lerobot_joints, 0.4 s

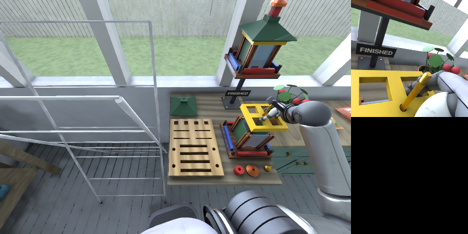R joints 141 125 67 123 -124 -84 62, 360 -476 1018, 34 20 -92, 51 -86 0, 38, tips 13 15 104, 20 66 105, 6 65 106, -8 37 46. Torso joints 772. Base. Head -15 51. Camera 123 -23 1440, 61 -17 -78, -27 -96 0
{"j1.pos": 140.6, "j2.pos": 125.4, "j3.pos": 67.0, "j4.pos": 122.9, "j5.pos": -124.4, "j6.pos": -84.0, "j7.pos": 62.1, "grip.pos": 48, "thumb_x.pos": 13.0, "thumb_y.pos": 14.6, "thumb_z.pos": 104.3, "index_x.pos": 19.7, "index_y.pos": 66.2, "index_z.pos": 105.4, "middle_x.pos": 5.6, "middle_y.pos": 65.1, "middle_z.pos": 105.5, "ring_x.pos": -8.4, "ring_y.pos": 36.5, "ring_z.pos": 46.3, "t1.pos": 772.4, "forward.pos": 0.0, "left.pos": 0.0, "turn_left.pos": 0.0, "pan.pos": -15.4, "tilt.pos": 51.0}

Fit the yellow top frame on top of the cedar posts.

{"j1.pos": 139.1, "j2.pos": 130.2, "j3.pos": 60.9, "j4.pos": 123.6, "j5.pos": -129.7, "j6.pos": -77.3, "j7.pos": 62.4, "grip.pos": 29, "thumb_x.pos": 14.9, "thumb_y.pos": 35.9, "thumb_z.pos": 99.7, "index_x.pos": 20.8, "index_y.pos": 56.3, "index_z.pos": 104.5, "middle_x.pos": 3.6, "middle_y.pos": 52.7, "middle_z.pos": 102.0, "ring_x.pos": -8.3, "ring_y.pos": 36.1, "ring_z.pos": 46.7, "t1.pos": 772.9, "forward.pos": -0.1, "left.pos": -0.1, "turn_left.pos": 0.0, "pan.pos": -15.4, "tilt.pos": 51.0}
